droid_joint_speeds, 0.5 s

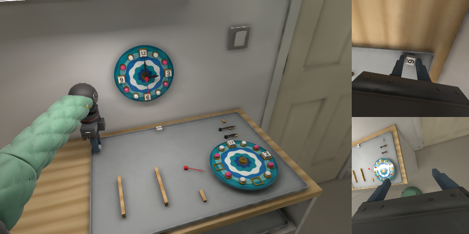R joints 7 102 16 121 105 -82 46, 596 -506 351, 36 10 -93, -17 -97 -17, 110. L joints 88 25 -92 56 -91 86 -79, 1032 215 23, 0 0 -100, 94 -34 0, 31. Torso joints 604. Camera 329 244 583, 73 -38 -57, -47 -88 -2

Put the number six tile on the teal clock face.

[0.00, 0.00, 0.00, 0.00, 0.00, 0.00, 0.00, 0.00, 0.00, 0.00, 0.00, -0.01, 0.00, 0.00, 0.00, 1.00, 0.000]
